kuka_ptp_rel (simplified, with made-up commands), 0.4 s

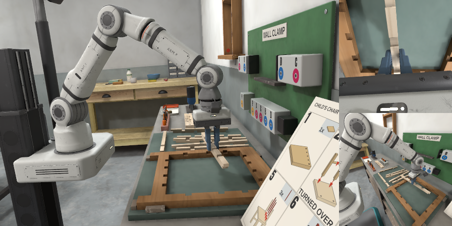R joints 19 35 93 0 52 63, 607 -183 93, 0 0 -100, -99 -15 0, 14. Torso joints 400. Camera 548 -1002 383, -9 97 -21, 99 7 -8

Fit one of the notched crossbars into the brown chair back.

PTP_REL {A1 3.88, A2 2.82, A3 -2.30, A4 0.45, A5 -0.42, A6 -1.25}
GRIP(0.0)
